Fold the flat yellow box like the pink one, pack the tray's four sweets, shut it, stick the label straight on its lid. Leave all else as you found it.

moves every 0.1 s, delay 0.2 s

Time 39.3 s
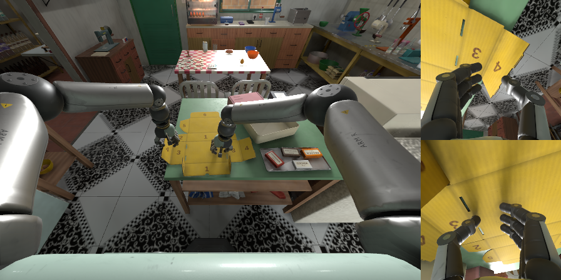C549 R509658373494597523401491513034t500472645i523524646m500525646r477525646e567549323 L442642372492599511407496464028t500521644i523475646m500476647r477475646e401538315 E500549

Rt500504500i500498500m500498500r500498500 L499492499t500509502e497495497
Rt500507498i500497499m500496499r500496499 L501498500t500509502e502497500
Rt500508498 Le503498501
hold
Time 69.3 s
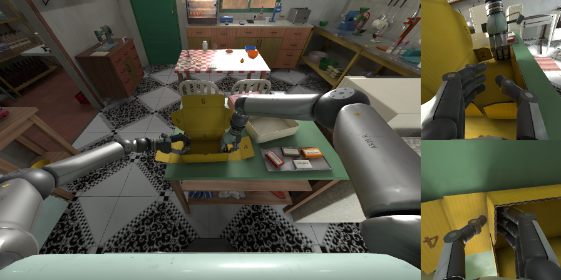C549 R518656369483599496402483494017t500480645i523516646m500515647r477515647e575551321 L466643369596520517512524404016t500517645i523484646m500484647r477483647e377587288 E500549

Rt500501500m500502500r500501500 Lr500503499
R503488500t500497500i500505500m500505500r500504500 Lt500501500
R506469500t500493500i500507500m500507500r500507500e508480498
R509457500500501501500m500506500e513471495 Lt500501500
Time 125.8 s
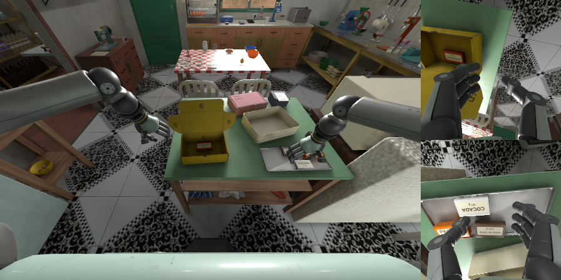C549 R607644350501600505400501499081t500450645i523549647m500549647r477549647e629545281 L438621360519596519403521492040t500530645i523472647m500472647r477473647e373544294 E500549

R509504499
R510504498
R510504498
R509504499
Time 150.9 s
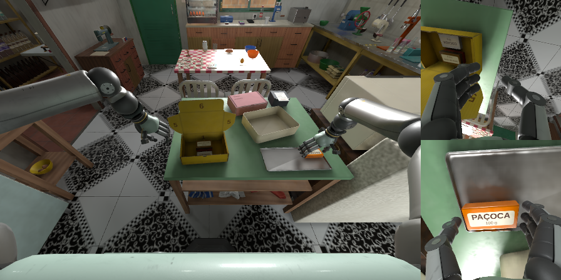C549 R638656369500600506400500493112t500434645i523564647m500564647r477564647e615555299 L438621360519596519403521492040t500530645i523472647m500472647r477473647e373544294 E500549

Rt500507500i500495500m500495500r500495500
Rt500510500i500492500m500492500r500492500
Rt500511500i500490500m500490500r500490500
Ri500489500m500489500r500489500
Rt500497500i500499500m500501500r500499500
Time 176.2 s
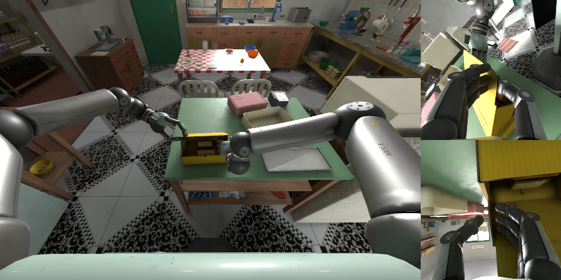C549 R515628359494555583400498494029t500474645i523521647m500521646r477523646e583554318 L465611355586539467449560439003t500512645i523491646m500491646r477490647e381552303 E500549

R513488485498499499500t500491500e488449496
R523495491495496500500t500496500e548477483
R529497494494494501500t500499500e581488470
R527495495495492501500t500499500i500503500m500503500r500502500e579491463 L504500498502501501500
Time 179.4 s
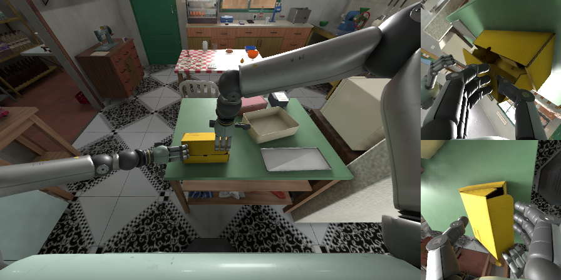C549 R505617357499596527499527404084t500448645i523551647m500550647r477551647e569515314 L466632350581534547442555560004t500513646i523488646m500492645r477497644e360565273 E500549

R487510501499496499500 L501503502513499502500
R492510504 L501502502511499502500
R495510505 L501501502509498502500e503504505
R496509505502500500500 L501500501507498502500
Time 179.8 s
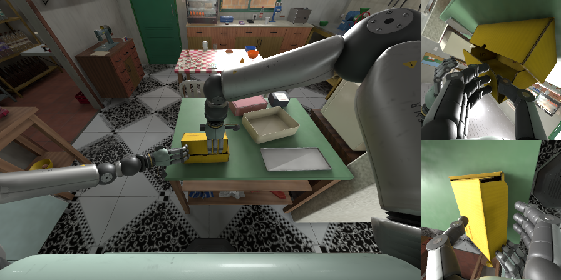C549 R499622358499597525506525403084t500448645i523551647m500550647r477551647e562518317 L466634351581526552442543569004t500513645i523488647m500491645r477496644e361569274 E500549

R496509505
R495509505 L500500499501499501500
R495509505501500501500
R496507504502500501500
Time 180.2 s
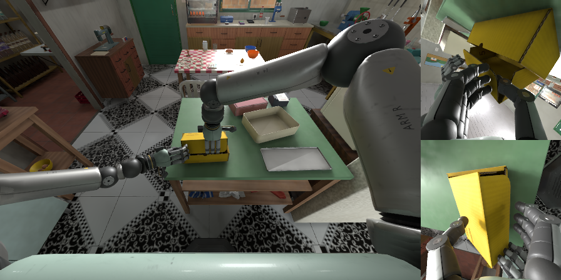C549 R496626361499597526506526404084t500448645i523551647m500550647r477551647e559521318 L466633352581523554441538571004t500513645i523488647m500491645r477496644e361569275 E500549

R498504502
hold
hold
Lt500487494r500503500
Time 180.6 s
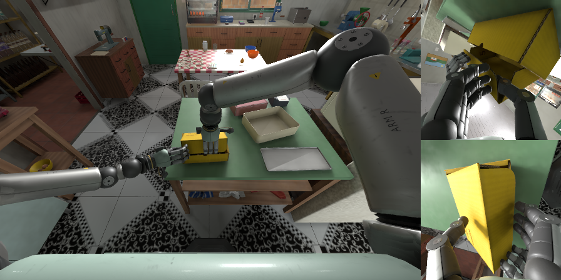C549 R495628362498596527505527404084t500448645i523551647m500550647r477551647e557523319 L466633352581523554441538571004t500512645i523488647m500491646r477496644e361569275 E500549

hold
hold
R501499500
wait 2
R501499499 Lm500502500r500503499
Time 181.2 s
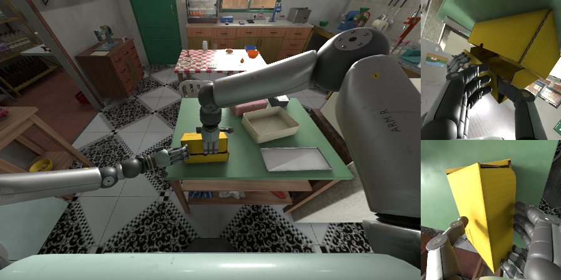C549 R495628362498596528505528404084t500448645i523551647m500550647r477551647e557523319 L466633352581523554441538571004t500513645i523488647m500491646r477496644e361569275 E500549

L501499500499499501500t500494498i500505499m500501500r500501500
L501499501498498501500t500501500i500500501m500500499r500500501
L501499502498498502500i500499500m500499500r500499500
L502499502498498502500i500499500m500499500
L502499502497498501500t500500499i500498499m500498500r500499499
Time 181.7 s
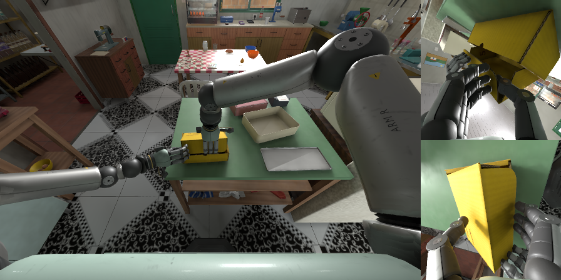C549 R495628362498596528505528404084t500448645i523551647m500550647r477551647e557523319 L466633352580525554441540570005t500514646i523488647m500491645r477496645e361568275 E500549

L500499501497498501500t500501499i500498500m500498500r500498500
L487497498494496502500t500505499i500494500m500494500r500493500
L474496495490493504500t500509499i500490500m500489500r500486501
L471494494487493504500t500508500i500491499m500488500r500486501
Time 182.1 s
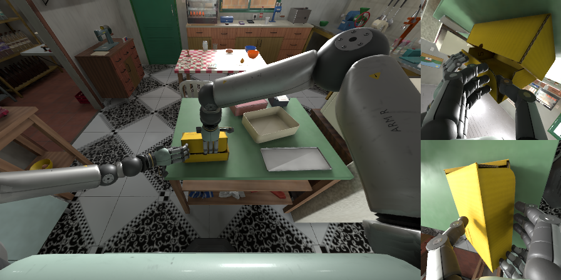C549 R495628362498596528505528404084t500448645i523551647m500550647r477551647e557523319 L466633353579528555439541567008t500515645i523486647m500489646r477494645e361568275 E500549

L476493493484495502500i500495500m500493501r500491502
L481494494482497501500t500502500i500501500m500498501r500496501
L486495496482499500500t500502500i500501500m500500501r500497501
L490499501482501498500i500501500
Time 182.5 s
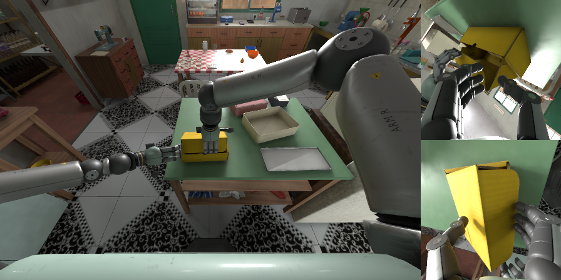C549 R495628362498596527506527404085t500448645i523551647m500551646r477551647e558523319 L453632351572544554431552550028t500523645i523476647m500477646r477480646e355560264 E500549

L493503504482501496500
Ri500499500 L498506507482501495500e507496520
L501508509483502494500
L502509510483502494500
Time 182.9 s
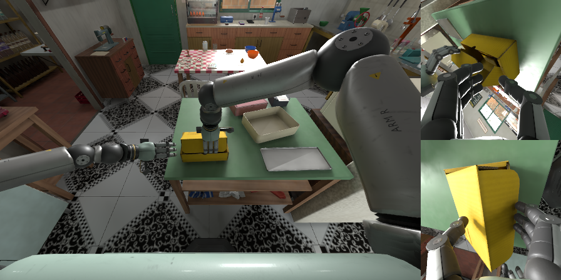C549 R495628362498596527506527404085t500448645i523551647m500551646r477551646e557523319 L449632351573553542433564537029t500524645i523477647m500477647r477478647e356558265 E500549

L502510509483502494500
L503509510483502493500
L503509510483502493500
Rm500500501 L503509509483502494500
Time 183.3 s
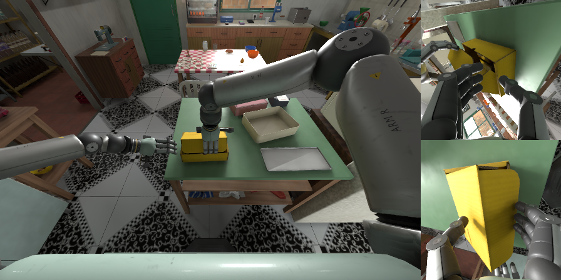C549 R495628362498596527506527404085t500448645i523551647m500551646r477551646e557523319 L450637355580555524441579517029t500524645i523477647m500477647r477478647e361559278 E500549

L504510508484502494500
L507511506490501496500
L510513503495501498500
L508512501498500499500
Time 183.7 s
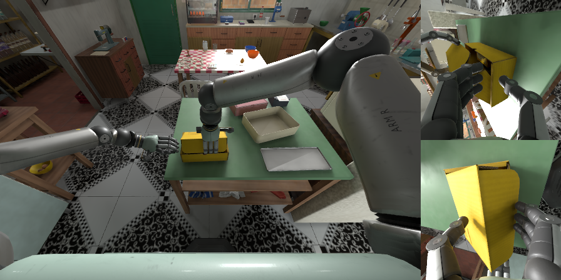C549 R495628362498596527506527404085t500448645i523551647m500551647r477551646e557523319 L451641359586551509449586498029t500524645i523477647m500477647r477478647e368563287 E500549

Rr500499501 L505512499
Rm500500499 L502512499
L501512499
Ri500498500r500499500 L501507499
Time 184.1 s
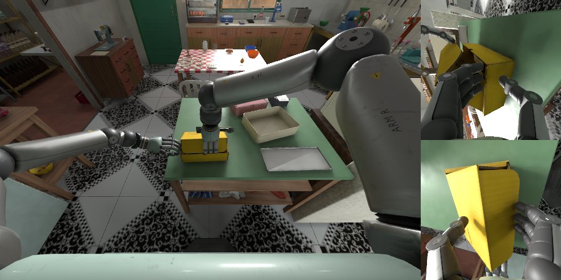C549 R495628362498596527506527404085t500448645i523551647m500551647r477551647e557523319 L453647359587550507451587496029t500524645i523477647m500478647r477478647e370566289 E500549

L501505499m500502499
Li500503499r500503499
Li500504499m500504499
R501500501 Lm500505499r500504499
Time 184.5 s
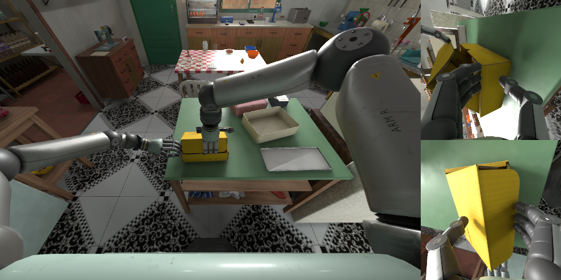C549 R495628362498596527506527404085t500448645i523551646m500551646r477551647e557523319 L453649360587549507451587497032t500524645i523475647m500474647r477475647e371567290 E500549

R501500507502500500500 Li500505499r500505499
R501501513504500500500t500501500i500497500m500497501 Lm500506499
R501502515505500500500i500498501m500498501r500499500 Li500506499r500506499
R501502514504501500500t500506500i500496500m500496500r500497500 Lm500507500r500506500
R501502511503501500500m500496500e495500500 Li500506499
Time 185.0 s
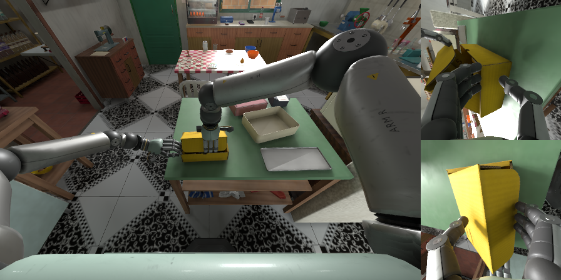C549 R495628365498596529506530405086t500448645i523551646m500552646r477552647e557524319 L453649360587549507451587497032t500524645i523475647m500475646r477475646e371567290 E500549

R500502509 Li500506499m500507499r500506500
R500501509502500501500 Li500507499m500507499
R501502509t500501500 Lr500506499
R500506506499500500500 Lm500507499
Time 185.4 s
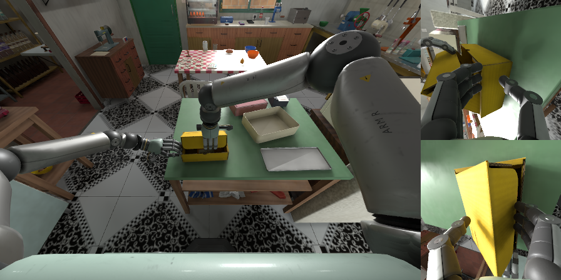C549 R494629371498594533505533406079t500453645i523550646m500550646r477551647e555525320 L453648360587549508452587497031t500524645i523476647m500476647r477476647e371567290 E500549

R499510501497500500500 Lm500507498
R499513498496500500500t500502500i500496500m500496500r500497500 Lm500507498
R498513497495500500500m500496500r500497500 Lr500506499
R499513495495500500500t500503500r500497500 L501506498499500502500m500507499
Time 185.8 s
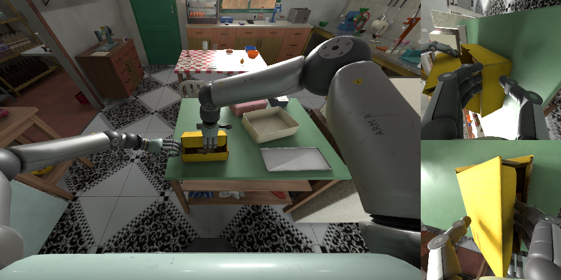C549 R494632372498595531505531405078t500453645i523549646m500549646r477550647e553528321 L453648360587549508452587497030t500524645i523477647m500477647r477477647e371567290 E500549

R499511495496500500500i500497500m500496500r500497500 Li500506499
R500509495495500500500 Lm500507499
R500507497494500500500r500498500
R500505497493499500500m500497500
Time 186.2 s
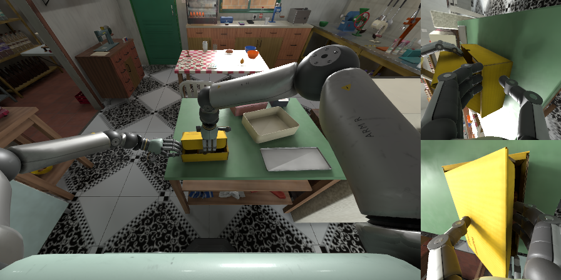C549 R493636371499597525505525403076t500453645i523547646m500548646r477548647e552530322 L453648360587549508451587497029t500524645i523477647m500477647r477477647e371567291 E500549

R500504497493499500500
R500504498 Lr500506498
Lm500508498
hold
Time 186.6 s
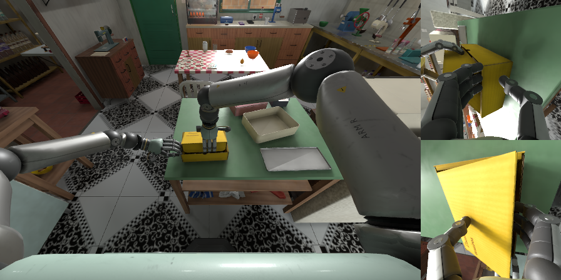C549 R493637370499598519505519402076t500453645i523547646m500547646r477548647e551531322 L453648360587549507451587497029t500524645i523477647m500477647r477477647e371567291 E500549

Rt500503500r500499500 Lr500505499
R500504499496500499500t500502500i500498500m500498500 Li500506498
R500504499493500499500t500501500i500499500m500499500
R500504500491499499500t500500501i500501500m500501500r500501500
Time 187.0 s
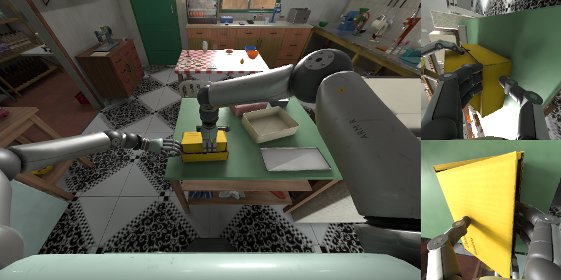C549 R493637370499598518505518402076t500453645i523547646m500547646r477548647e550532322 L453648361587549507451587497029t500524645i523478647m500478646r477478646e371567291 E500549

R500503501490499500500t500499500
R500503501490499500500 L500506498
R500503499490499499500i500499500
R500504497490500499500t500496501i500501500m500501500r500501500 Lm500507499
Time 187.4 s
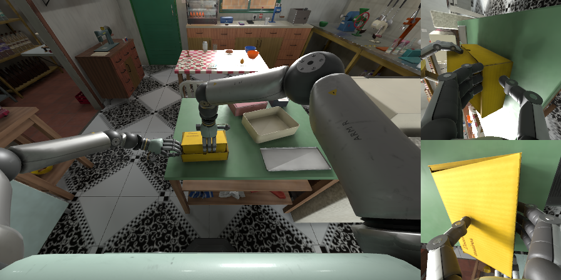C549 R493637371500599510505510401079t500454644i523550646m500550646r477551647e547533322 L453648361587549507451587497029t500524645i523478646m500478646r477478646e371567291 E500549

R500504495490500500500t500491501i500504500m500504500r500504500 Li500505499r500504499
R500504494491499500500t500489501i500505500r500505500
R501503494493499500500t500489501i500503500r500503500
R501504495494500500500t500491500m500501500r500501500
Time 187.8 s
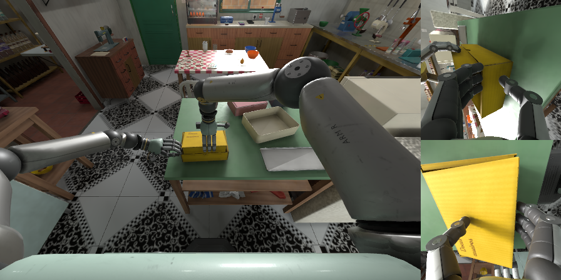C549 R493637369500600497505497400085t500449644i523552646m500553646r477553647e542535321 L454648360587549507451587497030t500524645i523478646m500477647r477478646e371567290 E500549

R501505496t500493500r500499500
R501506497496500500500 Lr500504500
R502507497 Lm500508498
R502507497497499499500t500497500 L500504499499500502500
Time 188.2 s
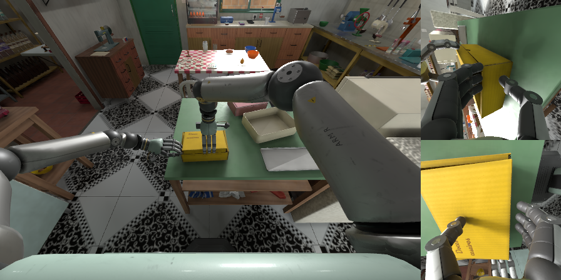C549 R493638368500600492505492400094t500442645i523554646m500554646r477555647e540537321 L454648360587549507451587497030t500524645i523478647m500477647r477478646e371567290 E500549

R502506497t500498500 L499496500499500506500
R501505497498500500500t500499500 L497487501499500510500
R502504497t500500499 L495480502499501512500e500473505
R502503496t500501499 L495476502499501512500i500498500m500498500r500499500e501471505
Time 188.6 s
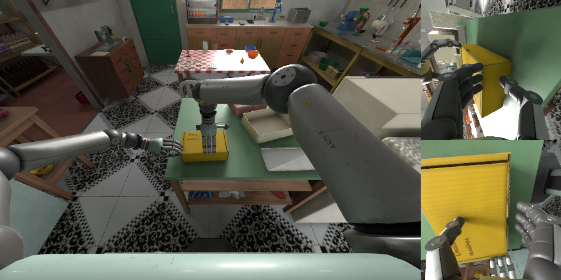C549 R493639367501599490506490401096t500441645i523554646m500554646r477554647e539538321 L453647360584553507447585496026t500524645i523480646m500481646r477479647e370563290 E500549

R502498496500500500500t500501500 L496476502499501511500i500496501m500494501r500497500
R501491496503500500500t500503500 L496477501499501511500i500496501
R501485497505500500500 L497476501499501511500i500497501m500496501
R502485496504500500500t500503500 L498478501499501510500
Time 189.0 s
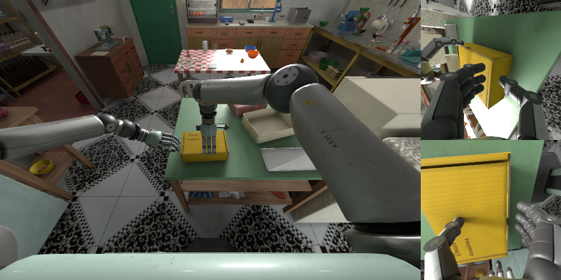C549 R493639366501600491506491401095t500441644i523554646m500554646r477554647e542536321 L450638361575567505434575496026t500524645i523480646m500481646r477479646e370552291 E500549

R502489497503500501500 L499486501
L500496499500500502500
R500500499500500500500
hold
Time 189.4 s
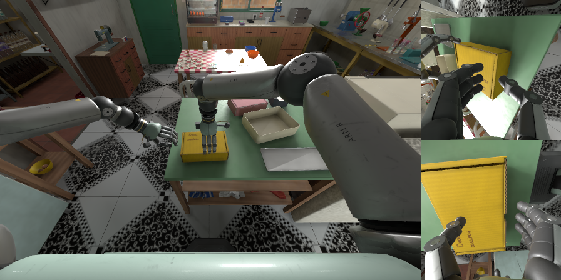C549 R494634366500600497506497400093t500444644i523554646m500554646r477554647e545532321 L449631362567574504426567496029t500524645i523478647m500478646r477478646e371547292 E500549

L501499499
hold
R503499498 L503499499
L503499500
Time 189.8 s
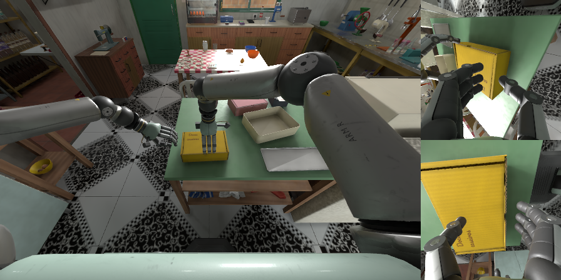C549 R493634366500600497506497400092t500444644i523554646m500554646r477554647e545532320 L449631362566575504426567496029t500524645i523478647m500478646r477478646e371547292 E500549

R502500499
R501500499
hold
hold
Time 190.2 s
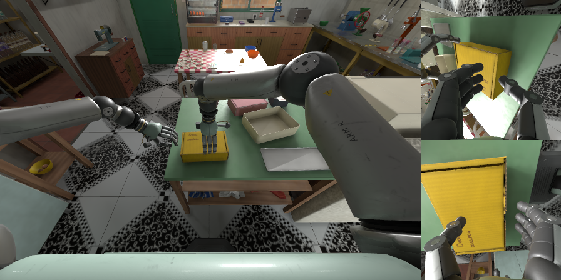C549 R494635366500600497506497400092t500444644i523554646m500554646r477554647e545532320 L449631362566575504426567496029t500524645i523478647m500478646r477478646e371547292 E500549

B501497502
B506488509
L502499499 B512476518
B519464527
B523454533
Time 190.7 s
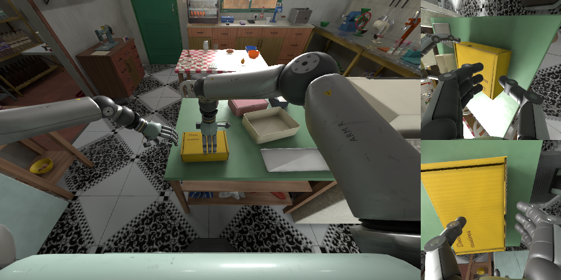C549 R494634366501600497506497400092t500444644i523554646m500554646r477554647e548533323 L450631362567574504426567496029t500524645i523478647m500478646r477478646e374547293 E500549

B527448538
B528446540
B527449539
B525452537
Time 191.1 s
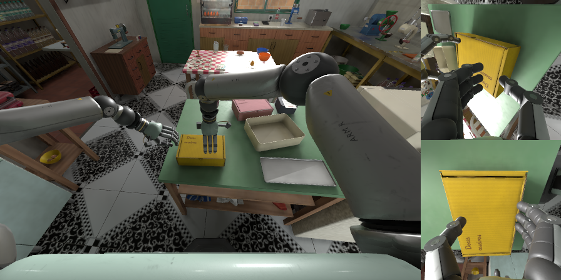C549 R494635366500600496506496400092t500444644i523554646m500554646r477554647e546533323 L450631362566575504425566496029t500524645i523478647m500478646r477478646e373547292 E500549

B521461530
B515470523
B509482514
L498498497500500500500
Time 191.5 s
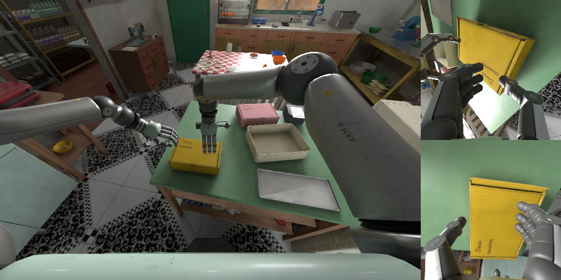C549 R493635365500600496506496400092t500444644i523554646m500554646r477554647e545532321 L449631362566575504425566496029t500524645i523478647m500478646r477478646e371547292 E500549

hold
hold
L500500500
hold
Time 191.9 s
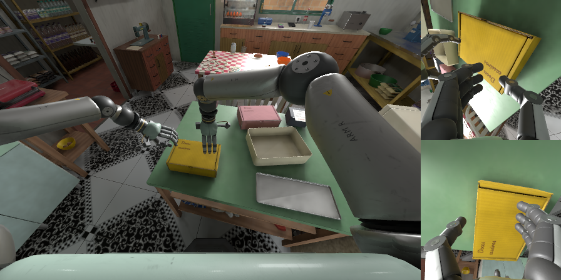C549 R494634366500600497506497400092t500444644i523554646m500554646r477554647e545532320 L449631362566575504425566496029t500524645i523478647m500478646r477478646e371547292 E500549

hold
hold
hold
L500499498
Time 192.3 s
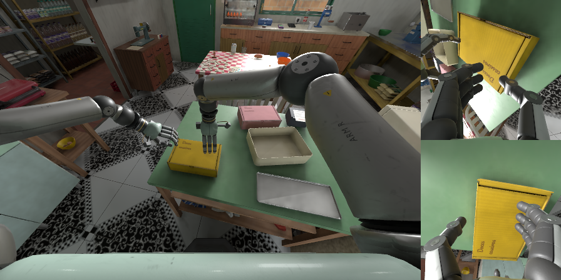C549 R494635366500600496506496400092t500444644i523554646m500554646r477554647e545533320 L449631362566575504425566495029t500524645i523478647m500478646r477478646e371547293 E500549

hold
Ri500501500r500501500
Rt500496502i500507500m500504501r500510500
Rt500489502i500523497m500511501r500527495
